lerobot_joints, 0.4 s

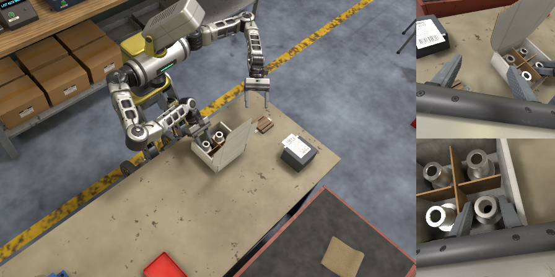R joints 90 27 -99 124 -135 90 101, 444 -59 44, 65 -2 -76, -3 -100 0, 44. L joints 100 76 -96 119 -84 29 -2, 500 196 172, 64 -62 -46, -69 -72 0, 78. Torso joints 340. Base. Camera 1025 -786 1429, -35 45 -82, 70 70 8
{"right_j1.pos": 89.9, "right_j2.pos": 27.1, "right_j3.pos": -98.7, "right_j4.pos": 123.8, "right_j5.pos": -134.9, "right_j6.pos": 90.3, "right_j7.pos": 101.2, "right_grip.pos": 40, "left_j1.pos": 99.9, "left_j2.pos": 75.6, "left_j3.pos": -96.2, "left_j4.pos": 118.6, "left_j5.pos": -84.4, "left_j6.pos": 29.1, "left_j7.pos": -2.3, "left_grip.pos": 71, "t1.pos": 340.2, "forward.pos": 0.0, "left.pos": 0.0, "turn_left.pos": 0.0}

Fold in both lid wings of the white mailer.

{"right_j1.pos": 90.3, "right_j2.pos": 27.2, "right_j3.pos": -98.2, "right_j4.pos": 124.3, "right_j5.pos": -134.1, "right_j6.pos": 90.8, "right_j7.pos": 101.2, "right_grip.pos": 45, "left_j1.pos": 99.9, "left_j2.pos": 75.7, "left_j3.pos": -96.2, "left_j4.pos": 118.6, "left_j5.pos": -84.3, "left_j6.pos": 29.1, "left_j7.pos": -2.3, "left_grip.pos": 71, "t1.pos": 340.4, "forward.pos": 0.2, "left.pos": 0.0, "turn_left.pos": 0.0}
